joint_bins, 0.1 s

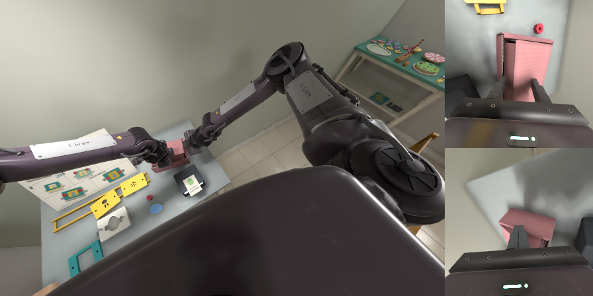R joints 88 27 -133 94 -13 -23 61, 547 -57 76, 50 32 -81, -87 14 -48, 0. L joints 90 16 -125 92 -44 -24 63, 529 44 90, 42 -7 -91, 89 -15 42, 54. Torso joints 846. Base. Camera 113 -32 728, 44 -24 -86, -47 -88 0

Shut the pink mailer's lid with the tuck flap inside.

128 128 128 128 128 128 128 12 128 128 128 128 128 128 128 125 128 128 128 128
